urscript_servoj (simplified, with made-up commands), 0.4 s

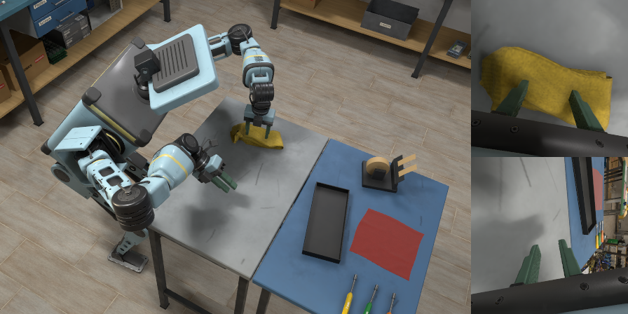R joints 153 40 -105 137 -126 84 12, 515 -140 898, 77 0 -63, 63 0 77, 30. L joints 146 42 -103 106 -76 86 -22, 516 191 842, 0 -1 -100, 100 9 0, 66. Torso joints 244. Base. Camera 757 -1000 2061, -17 64 -75, 94 32 6
right: servoj([2.6619, 0.6926, -1.8403, 2.3966, -2.2042, 1.4672, 0.2176])
right: rq_move(186)
left: servoj([2.5517, 0.7272, -1.7967, 1.8517, -1.3285, 1.4972, -0.3890])
left: rq_move(101)
set_torso([0.244])
set_base([0.000, 0.000, 0.0000])

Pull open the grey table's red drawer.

left: servoj([2.5470, 0.7286, -1.7986, 1.8553, -1.3345, 1.4918, -0.3866])
left: rq_move(125)
